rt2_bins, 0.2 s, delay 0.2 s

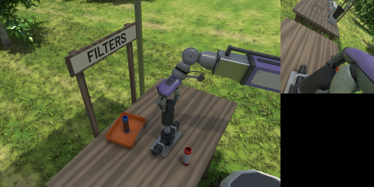R 646 223 1102, 0 -1 -100, 54 84 -1, 48, tips 15 14 122, 24 77 123, 6 77 123, -8 29 64, -17 31 56. Base. Camera 444 841 1688, 38 -69 -62, -89 -44 -5

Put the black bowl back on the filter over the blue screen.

0 128 128 115 128 128 139 164 128 128 128 128 128 128 128 128 128 128 128 128 128 128 128 128 128 128
